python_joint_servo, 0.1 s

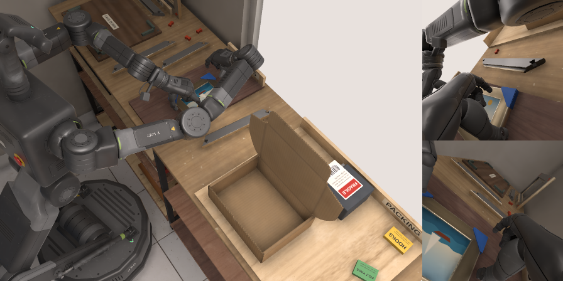R joints 84 27 -51 40 105 -89 -75, 639 -210 44, 2 21 -98, 9 97 21, 52, tips 15 1 125, 16 92 126, 6 43 74, -10 40 66, -21 39 60. L joints 95 -2 -90 91 52 -55 51, 452 -237 44, 12 -17 -98, -58 79 -21, 52, tips 15 -1 124, 15 -92 125, 6 -43 75, -10 -40 66, -22 -39 59. Torso joints 211. Base. Camera -170 -875 1158, 42 36 -83, 65 -76 0
right.servo_j([1.467, 0.479, -0.886, 0.692, 1.824, -1.560, -1.311])
right.gripper.move(0.052)
right.move_thumb(0.015, 0.001, 0.125)
right.move_index(0.016, 0.092, 0.126)
right.move_middle(0.006, 0.043, 0.074)
right.move_ring(-0.010, 0.040, 0.066)
right.move_little(-0.021, 0.039, 0.060)
left.servo_j([1.655, -0.034, -1.562, 1.588, 0.899, -0.953, 0.894])
left.gripper.move(0.052)
left.move_thumb(0.015, -0.001, 0.124)
left.move_index(0.015, -0.092, 0.125)
left.move_middle(0.006, -0.043, 0.075)
left.move_ring(-0.010, -0.040, 0.066)
left.move_little(-0.022, -0.039, 0.059)
torso.move(0.211)
base.move(0.000, 0.000, 0.000)

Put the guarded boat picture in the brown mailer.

right.servo_j([1.444, 0.491, -0.882, 0.719, 1.824, -1.547, -1.309])
right.move_thumb(0.015, 0.001, 0.124)
right.move_index(0.015, 0.093, 0.126)
right.move_little(-0.021, 0.039, 0.059)
left.servo_j([1.651, -0.030, -1.582, 1.582, 0.895, -0.927, 0.898])
left.move_middle(0.006, -0.043, 0.074)
left.move_little(-0.021, -0.039, 0.059)
